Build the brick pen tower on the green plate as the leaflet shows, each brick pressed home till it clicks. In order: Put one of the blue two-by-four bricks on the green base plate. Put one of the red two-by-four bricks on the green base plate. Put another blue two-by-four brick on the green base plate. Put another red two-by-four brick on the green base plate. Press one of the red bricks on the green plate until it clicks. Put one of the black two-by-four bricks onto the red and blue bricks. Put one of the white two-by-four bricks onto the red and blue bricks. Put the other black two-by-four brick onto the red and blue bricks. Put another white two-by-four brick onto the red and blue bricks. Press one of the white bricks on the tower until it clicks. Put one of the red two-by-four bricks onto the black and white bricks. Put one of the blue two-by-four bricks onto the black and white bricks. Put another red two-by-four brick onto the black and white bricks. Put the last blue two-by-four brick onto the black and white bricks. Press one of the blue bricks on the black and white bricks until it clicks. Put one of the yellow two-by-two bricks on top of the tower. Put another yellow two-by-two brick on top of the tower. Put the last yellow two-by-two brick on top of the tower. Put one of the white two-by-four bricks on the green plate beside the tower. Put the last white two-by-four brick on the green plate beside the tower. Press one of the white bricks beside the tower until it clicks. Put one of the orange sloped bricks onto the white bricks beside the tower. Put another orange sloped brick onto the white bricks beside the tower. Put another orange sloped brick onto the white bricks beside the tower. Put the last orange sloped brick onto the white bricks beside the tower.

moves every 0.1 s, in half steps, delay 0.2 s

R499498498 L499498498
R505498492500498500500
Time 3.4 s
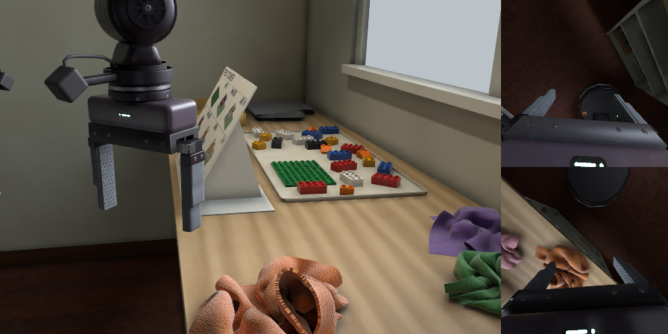C517 R472551379500600500413500550110e507455320 L393562430500600500587500450110e359515352

R514498485500496500500
R532498472500492500500
R552500455500486500500
R569500440500482500500
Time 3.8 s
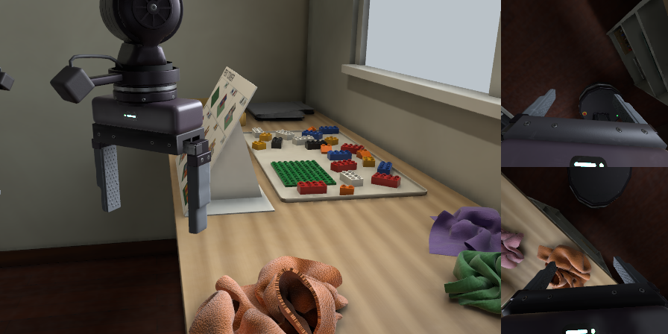C517 R475551376500600500412500548110e508455318 L393562430500600500587500450110e359515352

R577498433500480500500
R578498432500480500500e522482424
R578500432500480500500e518478424
R578498432500480500500
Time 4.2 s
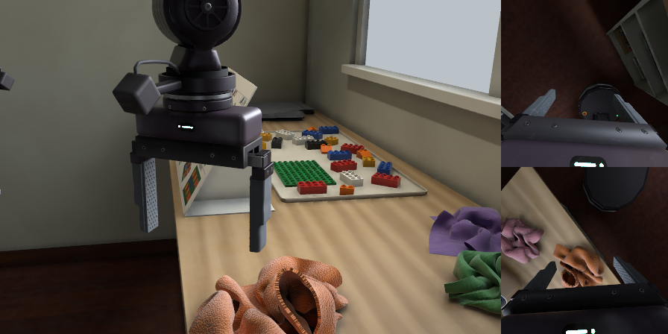C517 R491551363500600500406500535110e514452303 L393561430500600500587500450110e359515352

R576498433500480500500
R569498440500482500500
R558498449499484498500
R543498463499488498500
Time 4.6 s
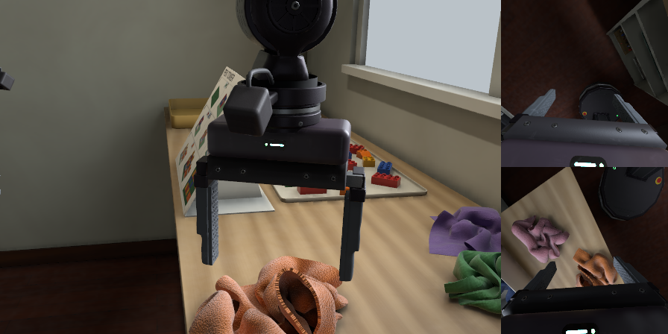C517 R509551348499600500402499520110e517448285 L393561430500600500587500450110e359515352

R525498476500494500500
R512498488500496500500
hold
R497498499
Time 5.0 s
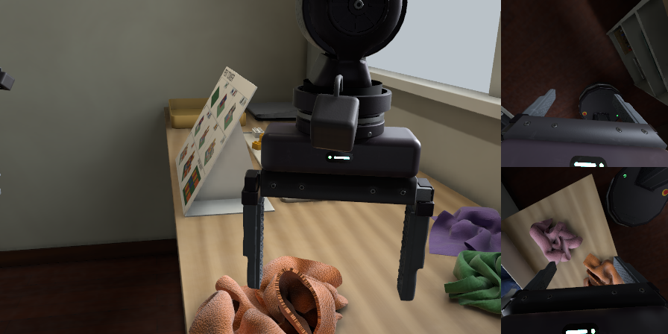C517 R517551341499600500401499512110e517447276 L393561430500600500587500450110e359515352

hold
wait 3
R495498499
R495496499
hold
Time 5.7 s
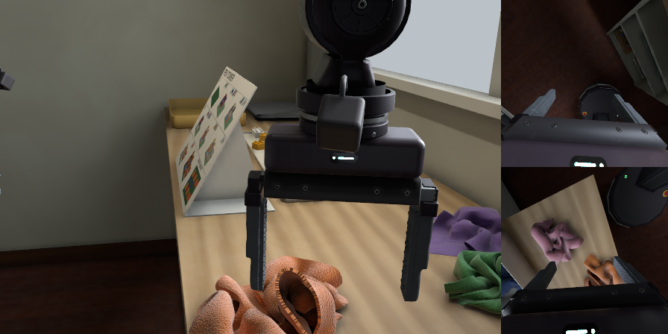C517 R518551341499600500401500512110e517447276 L393561430500600500587500450110e359515352

hold
hold
hold
L503496505502502499500
L512488512506504499500
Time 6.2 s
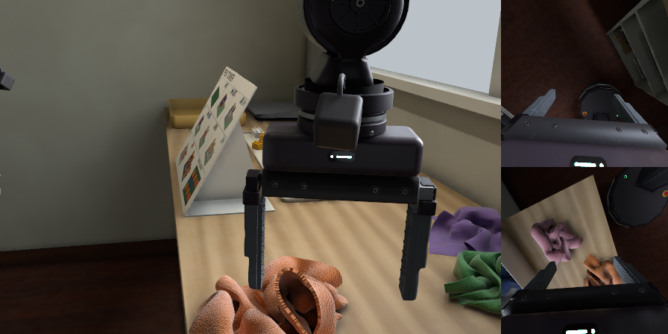C517 R517551341499600500401500512110e517447275 L393561430500600500587500450110e359515352

L519482519511504498500
L528476527512506497500
L538468533514510496500
L544464534519512496500
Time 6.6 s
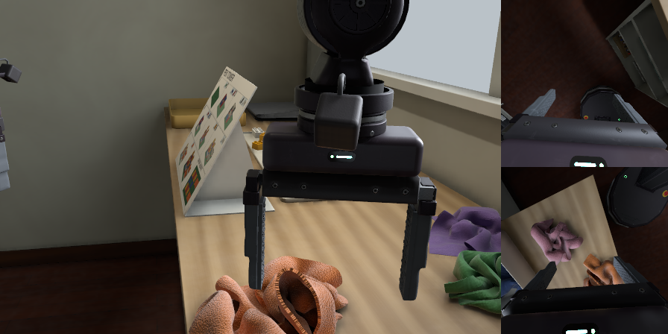C517 R517551341499600500401500512110e517447275 L397559433501600506585502448110e359515354

L552460536521512497500
L557456536523514496500
L560452534525518495500
L562452530525520495500
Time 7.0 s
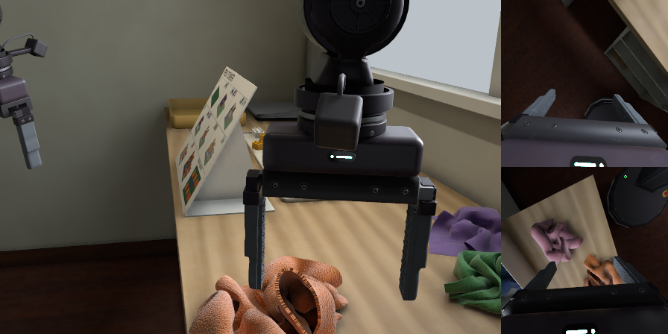C517 R517551341499600500401500512110e517447275 L408550442504598520580509441110e357513361

L562456526524520497500e486474562
L562462521524522497500e484468566
L556468515522522498500e481468562
L548476511521522499500e480466561
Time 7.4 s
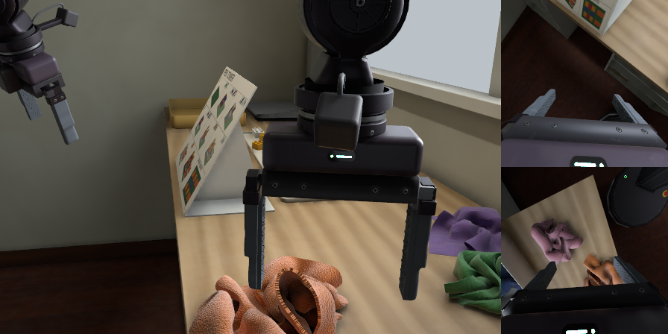C517 R517551341499600500401500512110e517447275 L423541448511592537570519432110e354510372

L539484507520524502500e476460561
L526494505516524504500e475456559
L517502506514522503500e474452558
L506508506512522504500e471448557
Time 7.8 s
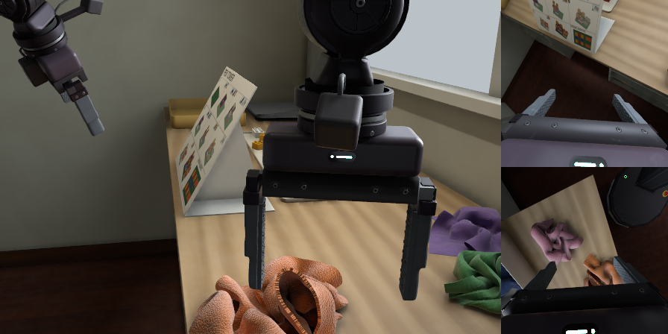C517 R517551341499600500401500512110e517447275 L433537451517586549557532424110e349502385

L494510506509522504500e469442554
L484514505505520504500e469438549
L470518504501518506500e468436545
L455522503497516507500e465436539
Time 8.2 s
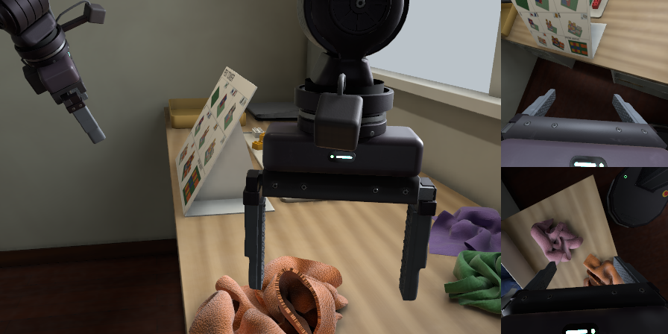C517 R517551341499600500401500512110e517447275 L434539452523582552543540419110e341491398

L441526503492514507500e465432535
L425530503489510509500e465434528
L409532503486504511500e463438520
L398534501481498511500e462442514
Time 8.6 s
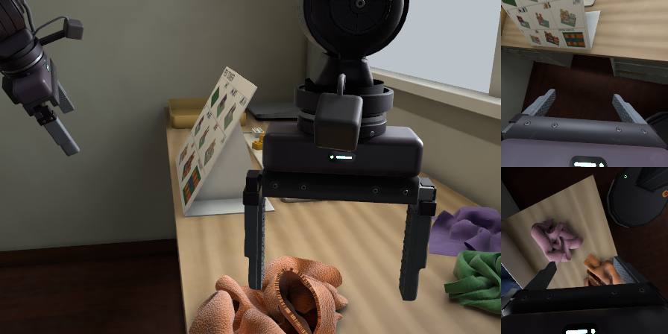C517 R517551341499600500401500512110e517447275 L424545453524585547531539413110e333476406

L390532496480494510500e463446508
L384528493478490511500e463450504
L382524489478488511500e465452500
L385522483477486509500e467458496
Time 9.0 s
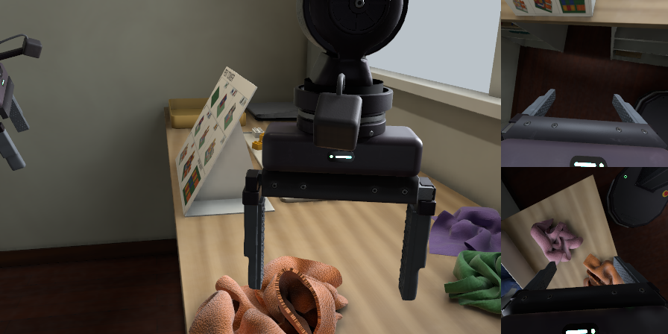C517 R517551341500600500401500512110e517447275 L401552453515592535530529409110e323462409

L391520477479484508500e467468492
L398516475479482508500e472474491
L408512471480482505500e477472493
L419508469481482504500e479478492
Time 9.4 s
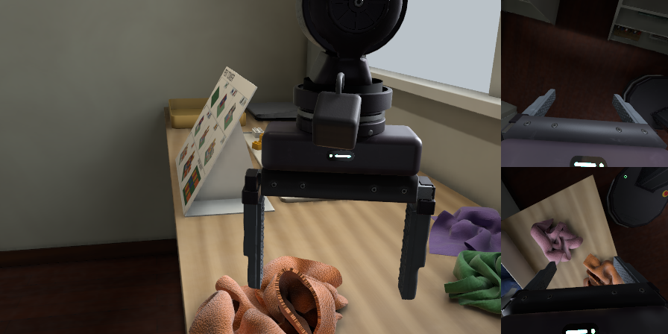C517 R517551341500600500401500512110e517447275 L378557450507597522538518409110e313453408

L430506469483484503500e480484491
L441506472485486502500e483484491
L452504475488488503500e490490495
L463502478490490503500e492496495
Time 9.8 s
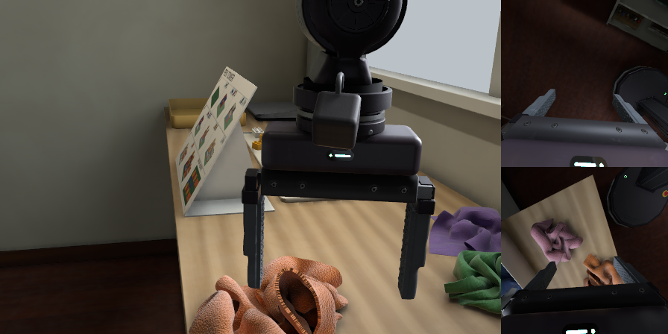C517 R517551341500600500401500512110e517447275 L359559443501600507551505414110e307448405

L476500484494492501500e497494499
L485500490
hold
L498498497500500500500
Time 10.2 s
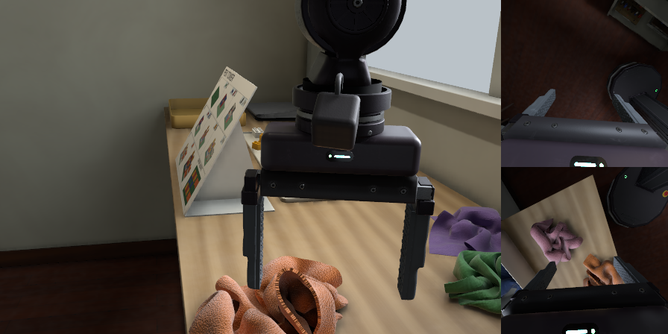C517 R517551341500600500401500512110e517447276 L352560439500600500557500418110e304445403

L499500498
hold
hold
B501502499
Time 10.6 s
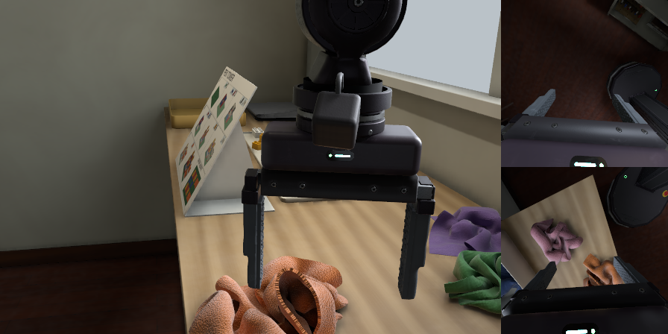C517 R517551341500600500401500512110e517447275 L351560439500600500557500418110e303445403

B503505497
B506509494
B509513492
B512517490
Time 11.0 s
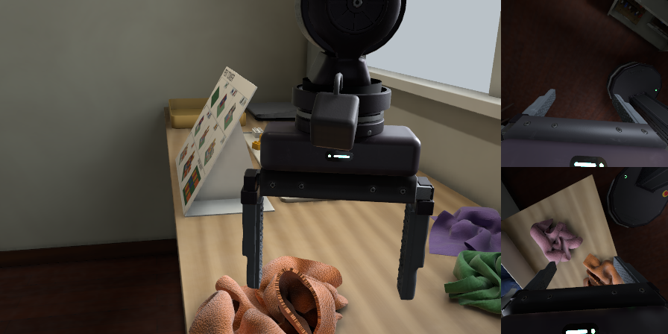C517 R517551341499600500401500512110e516447276 L351560440500600501556501417110e303445404

B515521487
B518525484
B520528482
B522531480
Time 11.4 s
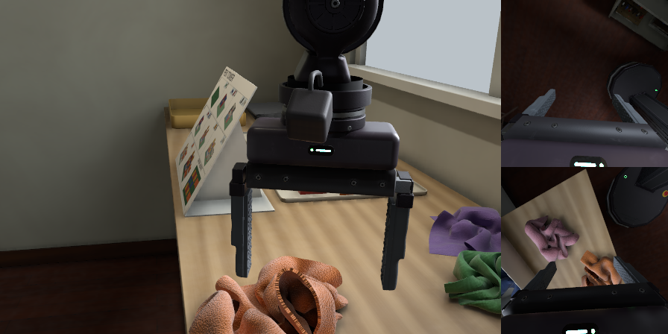C517 R514551346499600500401499516110e512447280 L352560451500600500553500415110e303445415

B524535478
B527538476
B529541474
B531544473
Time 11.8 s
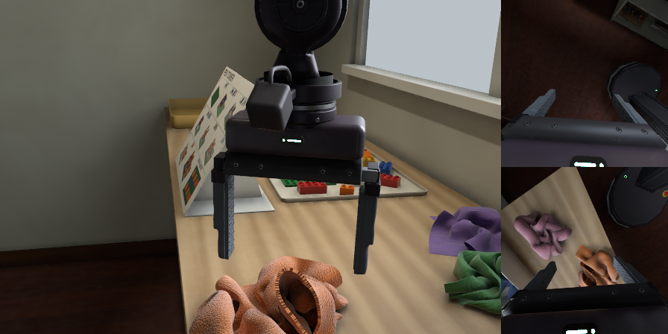C517 R509551354499600500403499522110e503447288 L355560469500600500548500412110e303445436

B533546471
B535548469
B537550468
B538553467
